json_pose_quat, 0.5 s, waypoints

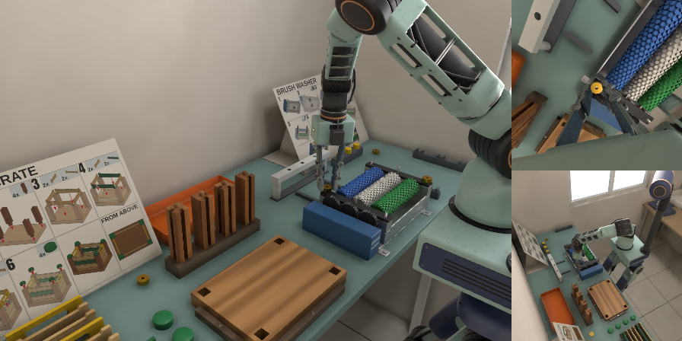R 427 -47 115, 0 -1 -100, -63 -78 0, 24. Base. Camera -110 820 654, 61 -66 -45, -73 -68 0
{"arm": {"position": [0.427, -0.047, 0.115], "rotation": [0.003, 0.942, -0.335, 0.002], "gripper": 0.024}, "base": [0.000, 0.000, 0.000]}

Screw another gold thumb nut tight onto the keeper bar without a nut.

{"arm": {"position": [0.428, -0.046, 0.115], "rotation": [0.003, 0.942, -0.337, 0.002], "gripper": 0.036}}
